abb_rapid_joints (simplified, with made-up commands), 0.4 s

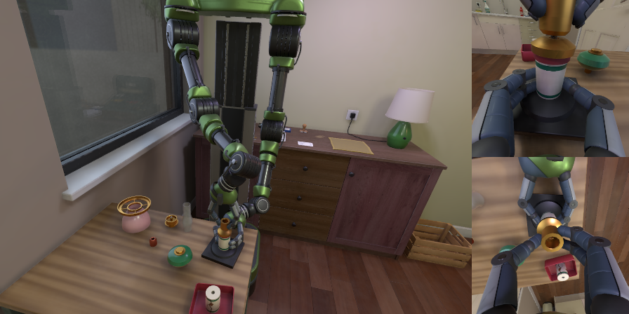R joints -37 38 44 -27 -106 -49, 550 81 890, 1 7 -100, 10 99 7, 21, tips 0 -19 145, 12 19 146, -12 19 146. L joints -6 3 41 122 -55 -50, 548 83 801, 97 -18 -13, -18 -98 -2, 33, tips 0 24 144, 12 -26 146, -12 -26 146. Torso joints 736. Base. Camera 1175 179 1420, -91 -11 -41, -14 99 6
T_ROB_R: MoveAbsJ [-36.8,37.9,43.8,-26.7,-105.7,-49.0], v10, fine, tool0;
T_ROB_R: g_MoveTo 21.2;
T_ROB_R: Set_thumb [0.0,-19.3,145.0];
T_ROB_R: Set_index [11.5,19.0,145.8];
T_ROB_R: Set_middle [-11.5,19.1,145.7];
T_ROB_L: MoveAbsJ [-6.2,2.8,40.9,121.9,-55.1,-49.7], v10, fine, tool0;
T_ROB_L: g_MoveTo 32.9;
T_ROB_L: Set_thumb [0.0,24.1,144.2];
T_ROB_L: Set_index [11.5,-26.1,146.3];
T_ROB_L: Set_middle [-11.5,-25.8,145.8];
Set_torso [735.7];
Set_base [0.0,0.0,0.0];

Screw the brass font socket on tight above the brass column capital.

T_ROB_R: MoveAbsJ [-32.7,44.3,32.1,0.8,-112.4,1.6], v300, fine, tool0;
T_ROB_R: g_MoveTo 6.3;
T_ROB_R: Set_thumb [0.0,17.0,124.4];
T_ROB_R: Set_index [11.5,-9.2,132.1];
T_ROB_R: Set_middle [-11.5,-10.3,131.6];
T_ROB_L: MoveAbsJ [-6.1,3.8,38.4,122.1,-55.7,-49.6], v30, fine, tool0;
T_ROB_L: g_MoveTo 18.2;
T_ROB_L: Set_thumb [0.0,3.7,136.7];
T_ROB_L: Set_index [11.5,-8.4,141.3];
T_ROB_L: Set_middle [-11.5,-8.3,141.0];
Set_torso [734.7];
Set_base [0.0,0.1,0.0];
